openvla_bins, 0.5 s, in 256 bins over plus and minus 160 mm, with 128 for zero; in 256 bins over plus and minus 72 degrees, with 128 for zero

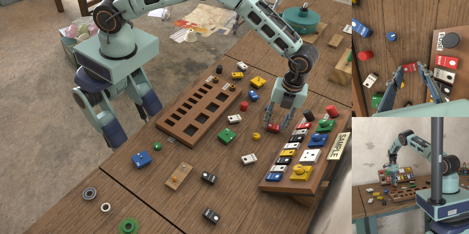R 354 25 984, -2 67 74, 93 28 -23, 45. Base. Camera 777, 2 -68 -74

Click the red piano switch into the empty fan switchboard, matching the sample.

88 76 127 129 84 79 64 128 128 128
